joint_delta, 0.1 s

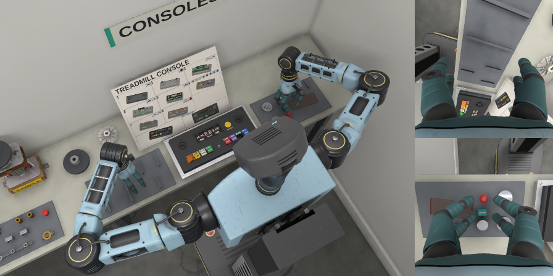R joints 80 70 -97 101 95 -93 -60, 369 -351 88, -37 1 -93, -1 100 1, 31, tips 19 -23 131, 19 24 131, -19 23 131, -19 -23 131. L joints 69 87 -79 125 -97 83 55, 367 342 131, 0 0 -100, 96 28 0, 112, tips 19 66 131, 19 -66 131, -19 -66 131, -19 66 131. Torso joints 676. Base. Camera -118 263 1435, 34 -17 -92, -45 -89 0

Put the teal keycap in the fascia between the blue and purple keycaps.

R501484459479490535483500i500500500m500500500r500499500 Lt500500500i500500500m500500500r500499501 B500500500
